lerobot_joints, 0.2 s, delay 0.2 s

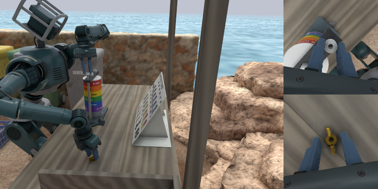R joints 102 84 -120 103 -82 62 -44, 404 -415 26, 13 22 -97, 86 -51 0, 34. L joints 122 10 -82 107 -65 81 40, 303 -80 306, 11 -23 -97, -86 -50 2, 21. Torso joints 301. Base. Camera 645 -1167 613, -4 93 -37, 100 5 2
{"right_j1.pos": 102.5, "right_j2.pos": 84.3, "right_j3.pos": -119.8, "right_j4.pos": 103.2, "right_j5.pos": -82.0, "right_j6.pos": 61.6, "right_j7.pos": -44.2, "right_grip.pos": 31, "left_j1.pos": 121.6, "left_j2.pos": 10.4, "left_j3.pos": -82.1, "left_j4.pos": 106.7, "left_j5.pos": -65.1, "left_j6.pos": 81.0, "left_j7.pos": 40.4, "left_grip.pos": 19, "t1.pos": 300.9, "forward.pos": 0.0, "left.pos": 0.0, "turn_left.pos": 0.0}

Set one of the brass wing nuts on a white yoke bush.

{"right_j1.pos": 101.2, "right_j2.pos": 83.8, "right_j3.pos": -120.5, "right_j4.pos": 102.8, "right_j5.pos": -82.3, "right_j6.pos": 59.6, "right_j7.pos": -44.4, "right_grip.pos": 31, "left_j1.pos": 121.7, "left_j2.pos": 10.5, "left_j3.pos": -83.6, "left_j4.pos": 107.8, "left_j5.pos": -65.5, "left_j6.pos": 79.4, "left_j7.pos": 40.6, "left_grip.pos": 9, "t1.pos": 301.2, "forward.pos": -0.1, "left.pos": 0.0, "turn_left.pos": 0.0}
